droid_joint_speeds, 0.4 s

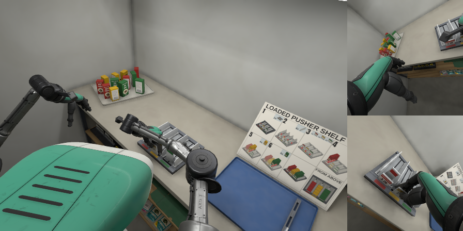R joints 106 -3 -93 72 57 -99 89, 572 74 80, -1 -18 -98, 94 -35 5, 0, tips 19 40 124, 24 56 127, 6 54 126, -11 43 56, -22 42 51. L joints 57 74 -9 113 75 -97 24, 481 377 228, 0 0 -100, -100 0 0, 96, tips 15 12 123, 21 -106 124, 4 -106 125, -13 -107 122, -28 -104 102. Torso joints 189. Base. Camera -56 -194 772, 77 22 -60, 32 -95 6

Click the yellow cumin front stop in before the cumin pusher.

[-0.01, 0.01, -0.03, -0.06, 0.00, 0.07, -0.04, 1.00, 0.000, 0.000, 0.000, 0.000, 0.000, 0.000, 0.000, 0.000, 0.000, 0.000, 0.000, 0.000, 0.000, 0.000, 0.000, 0.01, 0.00, -0.01, 0.00, 0.00, 0.00, 0.00, 0.00, 0.000, 0.000, 0.000, 0.000, 0.000, 0.000, 0.000, 0.000, 0.000, 0.000, 0.000, 0.000, 0.000, 0.000, 0.000, 0.000, 0.000, 0.000, 0.000]
